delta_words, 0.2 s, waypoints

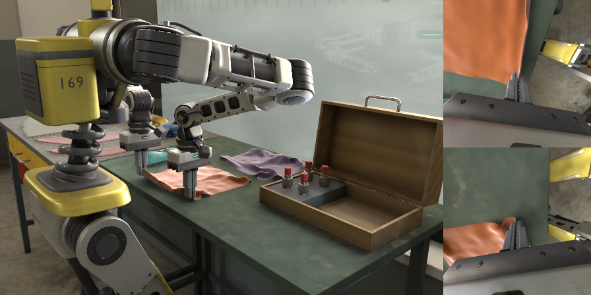R -89 427 1039, -3 100 -2, -74 -4 -67, 2. L -243 414 1183, -3 100 -2, -78 -4 -62, 2. Base. Camera 1207, 0 28 96, 100 1 0

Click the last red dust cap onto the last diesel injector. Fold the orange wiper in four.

R right 3 up 13 away 1 tipnear 2 tipleft 3 close 2 L right 3 up 13 away 2 tipnear 2 tipleft 3 close 2 B500500500
